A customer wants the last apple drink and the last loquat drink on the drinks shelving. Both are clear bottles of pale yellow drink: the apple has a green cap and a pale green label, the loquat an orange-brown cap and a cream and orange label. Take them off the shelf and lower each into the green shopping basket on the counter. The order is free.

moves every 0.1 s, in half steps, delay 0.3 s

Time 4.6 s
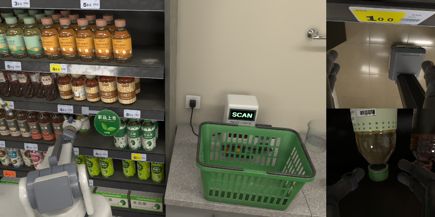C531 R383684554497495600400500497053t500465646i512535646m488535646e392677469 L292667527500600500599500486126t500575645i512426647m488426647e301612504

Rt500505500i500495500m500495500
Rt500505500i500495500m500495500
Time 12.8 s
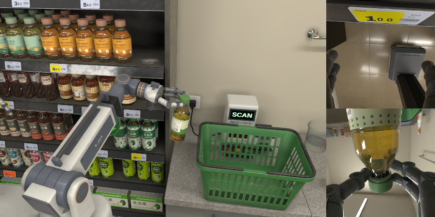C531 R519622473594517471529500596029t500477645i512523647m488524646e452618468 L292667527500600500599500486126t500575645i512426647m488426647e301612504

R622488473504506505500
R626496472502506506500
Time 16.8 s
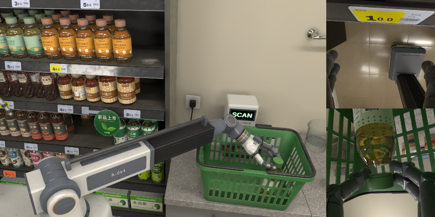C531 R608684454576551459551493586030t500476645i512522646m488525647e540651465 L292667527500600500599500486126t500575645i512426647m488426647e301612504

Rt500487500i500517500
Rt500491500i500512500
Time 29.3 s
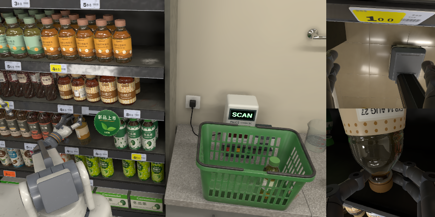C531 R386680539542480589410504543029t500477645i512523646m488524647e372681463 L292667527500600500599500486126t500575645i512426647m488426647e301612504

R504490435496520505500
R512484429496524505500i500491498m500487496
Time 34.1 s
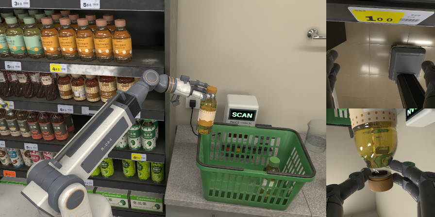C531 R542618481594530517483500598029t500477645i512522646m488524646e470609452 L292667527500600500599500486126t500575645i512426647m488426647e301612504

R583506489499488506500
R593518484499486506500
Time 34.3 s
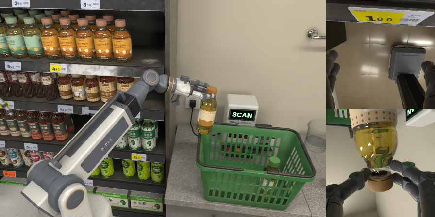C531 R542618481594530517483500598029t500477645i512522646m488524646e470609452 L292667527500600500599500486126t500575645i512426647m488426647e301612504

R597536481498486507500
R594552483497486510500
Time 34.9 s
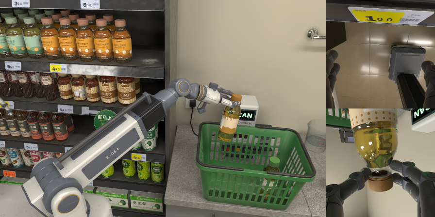C531 R568627478589537528470500595029t500477645i512522646m488524646e495611447 L292667527500600500599500486126t500575645i512426647m488426647e301612504

R533606491499488513500
R529606492501488512500
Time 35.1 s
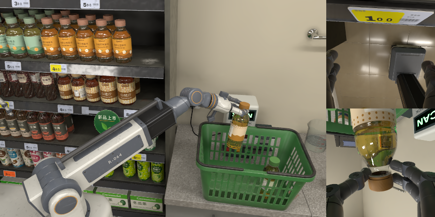C531 R576637477585541532464500593029t500477645i512522647m488524646e503617444 L292667527500600500599500486126t500575645i512426647m488426647e301612504

R521604492503490510500
R515598494501494509500
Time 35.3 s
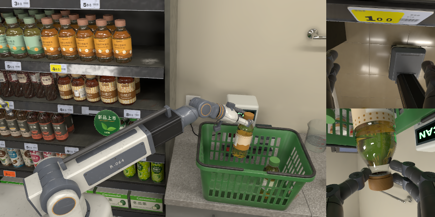C531 R581648477581545537460498592028t500477645i512521646m488524646e510625441 L292667527500600500599500486126t500575645i512426647m488426647e301612504

R506582495500496507500
R500564497
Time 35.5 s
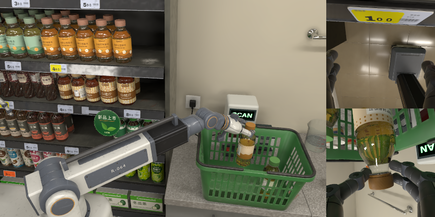C531 R585661476578548540456496590028t500477645i512521646m488524646e514633439 L293667527500600500599500486126t500575645i512426647m488426647e301612504

R499544498
R499530498t500510497i500495498m500490497
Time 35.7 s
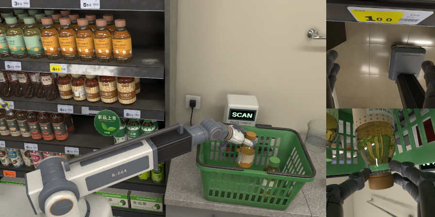C531 R587672476575550543454494589028t500477645i512521646m488524646e518641438 L293667527500600500599500486126t500575645i512426647m488426647e301612504

R496514498t500503499i500498499m500497499
R495502496t500499500i500501500m500501500
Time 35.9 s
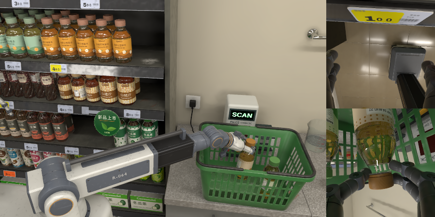C531 R587680475574551543453493588028t500477645i512521646m488524646e519647438 L293667527500600500599500486126t500575645i512426647m488426647e301612504

R494500495t500498500i500502500m500502500
R494500492t500497500i500503500m500503500
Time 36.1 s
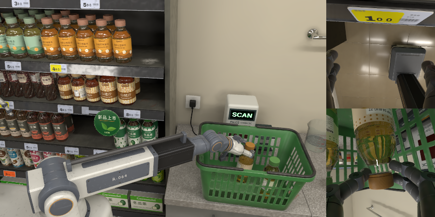C531 R587684475574551543453493588029t500477645i512521646m488524646e519650438 L293667527500600500599500486126t500575645i512426647m488426647e301612504

R493500490t500496500i500504500m500504500
R492498489t500487500i500515500m500511500
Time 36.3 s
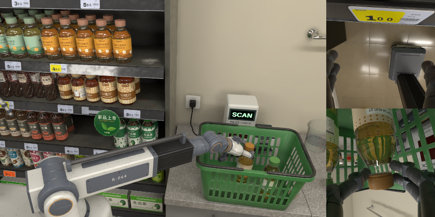C531 R587684475574551543453493588031t500476645i512522646m488525646e519650438 L292667527500600500599500486126t500575645i512426647m488426647e301612504

Rt500487500i500515500
Rt500491500i500511500
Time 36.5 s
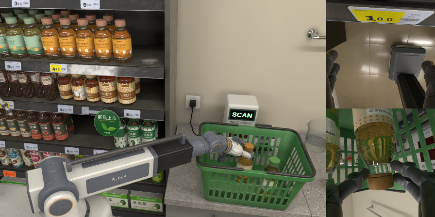C531 R586684475574551543453493588034t500474645i512523646m488527647e518650437 L292667527500600500599500486126t500575645i512426647m488426647e301612504

R499498498i500504500
hold
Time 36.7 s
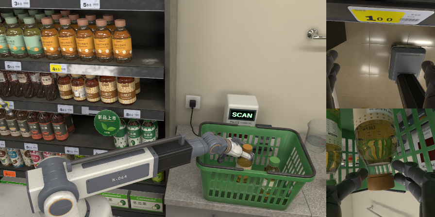C531 R585684474574552543453493588042t500470645i512528646m488530647e517650436 L292667527500600500599500486126t500575645i512426647m488426647e301612504

Rm500501500
hold
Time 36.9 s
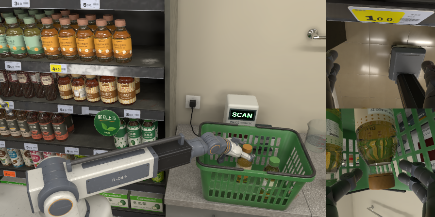C531 R585684473574552543453493588058t500462645i512537646m488536647e517650436 L292667527500600500599500486126t500575645i512426647m488426647e301612504

R495486496
R490468493
R485452489
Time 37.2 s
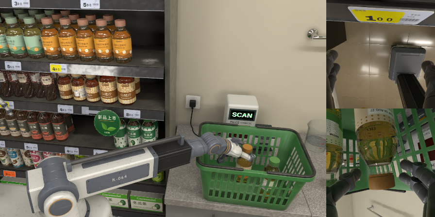C531 R585684473574552543453493588059t500461645i512538646m488537646e517650436 L292667527500600500599500486126t500575645i512426647m488426647e301612504

R481444487
R475434483
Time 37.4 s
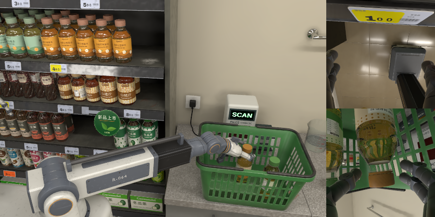C531 R584683473574552543453493588059t500461645i512538646m488538646e517650436 L292667527500600500599500486126t500575645i512426647m488426647e301612504

R470418480
R465402479
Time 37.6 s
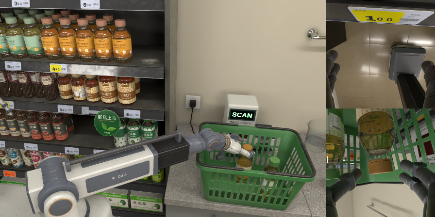C531 R583679472574552543453493588059t500461645i512538646m488538646e515646435 L292667527500600500599500486126t500575645i512426647m488426647e301612504

R461392477
R463400477
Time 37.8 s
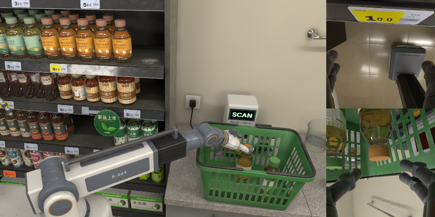C531 R580670470574552543453493588059t500461645i512538646m488538646e512640433 L292667527500600500599500486126t500575645i512426647m488426647e301612504

R469418481
R481444487
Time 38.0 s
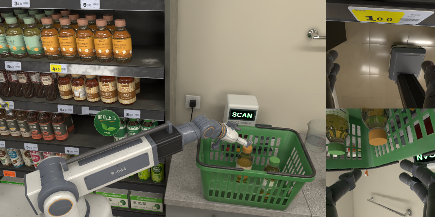C531 R576659468574552543453493588059t500461645i512538646m488538646e509632431 L292667527500600500599500486126t500575645i512426647m488426647e301612504

R491474494
hold
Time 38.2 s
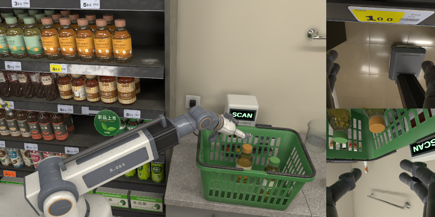C531 R572649465574552543453493588059t500461645i512538646m488538646e505624429 L292667527500600500599500486126t500575645i512426647m488426647e301612504

R500498500
hold
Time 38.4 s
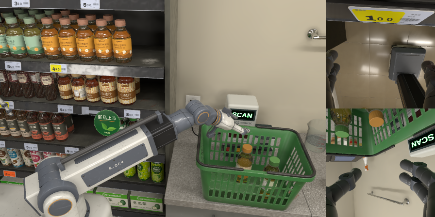C531 R570644464574552543453493588059t500461645i512538646m488538646e503619428 L292667527500600500599500486126t500575645i512426647m488426647e301612504

hold
hold
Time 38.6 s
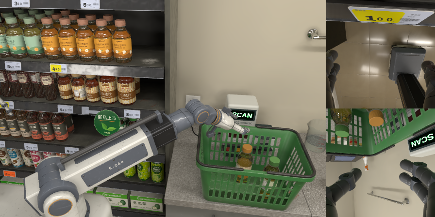C531 R570644465574552543453493588059t500461645i512538646m488538646e503618428 L292667527500600500599500486126t500575645i512426647m488426647e301612504

hold
hold
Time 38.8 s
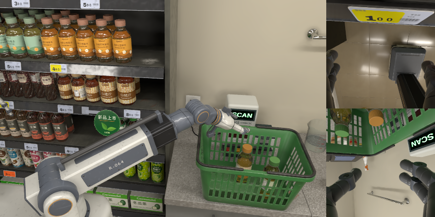C531 R570644465574552543453493588059t500461645i512538646m488538646e503618428 L292667527500600500599500486126t500575645i512426647m488426647e301612504

hold
hold
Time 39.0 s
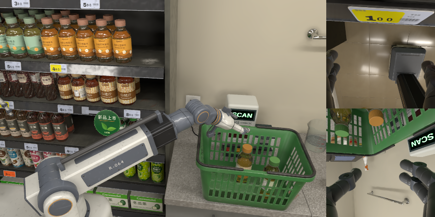C531 R570644465574552543453493588059t500461645i512538646m488538646e503618428 L292667527500600500599500486126t500575645i512426647m488426647e301612504

hold
hold
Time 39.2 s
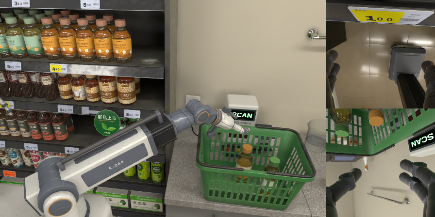C531 R570644465574552543453493588059t500461645i512538646m488538646e503618428 L292667527500600500599500486126t500575645i512426647m488426647e301612504

done
